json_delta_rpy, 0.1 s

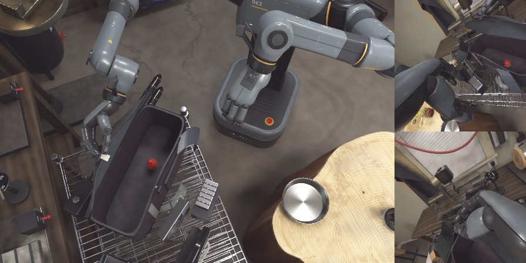R 806 -274 373, 74 57 -36, 53 -82 -21, 10, tips 17 43 122, 25 60 124, 6 77 124, -14 63 121. L 557 23 415, -1 5 -100, -97 23 2, 66, tips 17 -5 124, 27 -88 125, 6 -88 125, -16 -88 121. Camera 970 107 1219, -34 -18 -92, -40 92 -3

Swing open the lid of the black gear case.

{"right": {"position": {"x": -7.9, "y": -5.4, "z": -0.1}, "rotation": {"roll": 2.0, "pitch": -0.4, "yaw": -1.1}, "grip": 0.00, "ring": {"ring_x": 0.1, "ring_y": 1.1, "ring_z": 0.0}}, "left": {"position": {"x": 12.7, "y": -13.0, "z": -13.7}, "rotation": {"roll": 0.5, "pitch": 0.0, "yaw": -3.5}}}
